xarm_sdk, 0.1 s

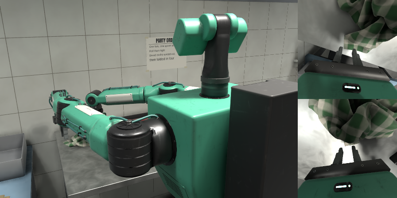R 706 138 42, -1 -1 -100, 63 -78 0, 29. L 838 278 41, 0 0 -100, -99 -11 0, 32. Base. Camera -440 480 567, 84 -47 -27, -49 -87 -3
right.set_servo_cartesian([706.1, 138.3, 42.1, -180.0, 0.6, 38.8])
right.set_gripper_position(222)
left.set_servo_cartesian([838.3, 277.7, 40.7, 179.9, -0.1, -83.8])
left.set_gripper_position(244)
base.move(0.0, 0.0, 0.0)

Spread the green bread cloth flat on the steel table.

right.set_servo_cartesian([705.8, 136.4, 30.3, -180.0, 0.7, 33.3])
left.set_servo_cartesian([838.6, 277.0, 29.6, 179.9, -0.1, -82.3])
base.move(-0.1, 0.2, 0.0)
